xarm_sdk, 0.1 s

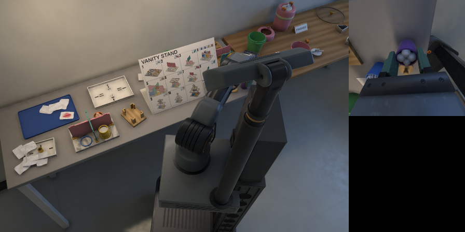R -227 -560 49, -11 -9 -99, -62 79 0, 45. Base. Camera 105 562 1219, 3 -59 -81, -100 -8 1
arm.set_servo_cartesian([-227.0, -559.6, 49.3, -179.9, -8.0, -141.9])
arm.set_gripper_position(407)
base.move(0.0, 0.0, 0.0)

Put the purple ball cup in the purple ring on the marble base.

arm.set_servo_cartesian([-227.1, -559.7, 62.1, -179.8, -8.0, -141.8])
arm.set_gripper_position(343)
